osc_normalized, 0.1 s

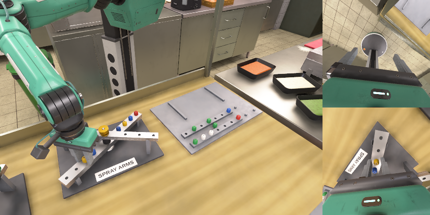R 448 -745 61, 1 0 -100, -93 -37 -1, 26. L 371 26 353, 1 0 -100, 0 -100 0, 110. Base. Camera 823 -899 549, -42 64 -65, 83 56 1

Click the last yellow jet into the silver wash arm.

[-0.001, -0.003, 0.025, 0.000, 0.000, 0.000, 0.52, 0.000, 0.000, 0.000, 0.000, 0.000, 0.000, -1.00, 0.000, 0.000, 0.000]
